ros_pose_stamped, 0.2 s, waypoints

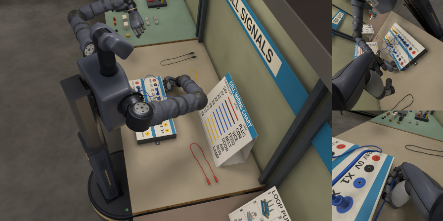R 428 168 -3, -43 15 -89, 34 94 0, 0, tips 18 37 103, 19 55 104, 6 43 71, -10 40 63, -21 39 57. L 390 390 292, 25 -11 -96, 36 93 -1, 13, tips 17 -27 106, 17 -67 108, 6 -43 75, -10 -41 66, -21 -39 60. Base. Camera -223 -896 1385, 33 52 -79, 85 -52 1
right_pose: {position: {x: 0.4284, y: 0.1680, z: -0.0026}, orientation: {x: -0.166, y: -0.958, z: -0.040, w: 0.230}}
right_gripper: {position: 0.0000}
right_thumb: {thumb_x: 0.0180, thumb_y: 0.0371, thumb_z: 0.1035}
right_index: {index_x: 0.0192, index_y: 0.0553, index_z: 0.1043}
right_middle: {middle_x: 0.0064, middle_y: 0.0432, middle_z: 0.0706}
right_ring: {ring_x: -0.0097, ring_y: 0.0401, ring_z: 0.0629}
right_little: {little_x: -0.0207, little_y: 0.0389, little_z: 0.0570}
left_pose: {position: {x: 0.3898, y: 0.3897, z: 0.2920}, orientation: {x: 0.182, y: 0.973, z: -0.032, w: 0.135}}
left_gripper: {position: 0.0129}
left_thumb: {thumb_x: 0.0170, thumb_y: -0.0274, thumb_z: 0.1064}
left_index: {index_x: 0.0172, index_y: -0.0670, index_z: 0.1075}
left_middle: {middle_x: 0.0063, middle_y: -0.0434, middle_z: 0.0745}
left_ring: {ring_x: -0.0099, ring_y: -0.0407, ring_z: 0.0657}
left_little: {little_x: -0.0210, little_y: -0.0392, little_z: 0.0598}
base: {forward: 0.0000, left: 0.0000, turn_left: 0.000}

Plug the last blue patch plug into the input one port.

right_pose: {position: {x: 0.4393, y: 0.1643, z: -0.0041}, orientation: {x: -0.166, y: -0.958, z: -0.040, w: 0.230}}
right_gripper: {position: 0.0007}
right_thumb: {thumb_x: 0.0176, thumb_y: 0.0340, thumb_z: 0.1060}
right_index: {index_x: 0.0187, index_y: 0.0580, index_z: 0.1074}
right_middle: {middle_x: 0.0064, middle_y: 0.0432, middle_z: 0.0677}
right_ring: {ring_x: -0.0098, ring_y: 0.0402, ring_z: 0.0609}
right_little: {little_x: -0.0200, little_y: 0.0394, little_z: 0.0554}
left_pose: {position: {x: 0.3898, y: 0.3898, z: 0.2919}, orientation: {x: 0.182, y: 0.973, z: -0.032, w: 0.135}}
left_gripper: {position: 0.0127}
left_thumb: {thumb_x: 0.0171, thumb_y: -0.0270, thumb_z: 0.1064}
left_index: {index_x: 0.0168, index_y: -0.0668, index_z: 0.1075}
left_middle: {middle_x: 0.0063, middle_y: -0.0437, middle_z: 0.0745}
left_ring: {ring_x: -0.0100, ring_y: -0.0408, ring_z: 0.0652}
left_little: {little_x: -0.0207, little_y: -0.0392, little_z: 0.0600}
